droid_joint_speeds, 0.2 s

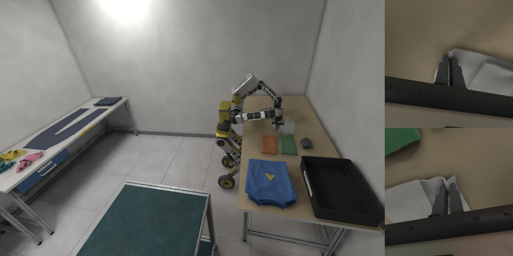R joints 108 15 -118 91 -72 68 -13, 447 -39 820, 0 0 -100, -99 15 0, 6. L joints 112 38 -121 100 -75 70 138, 457 179 832, 0 0 -100, 99 -11 0, 4. Torso joints 299. Base. Camera 147 -1687 1913, -29 79 -54, 96 26 -13

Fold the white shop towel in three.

[0.06, 0.02, 0.05, 0.00, 0.05, 0.07, -0.02, 0.93, 0.03, -0.01, 0.05, -0.04, 0.05, 0.07, -0.13, 0.94, 0.000, 0.000, 0.000, 0.00]
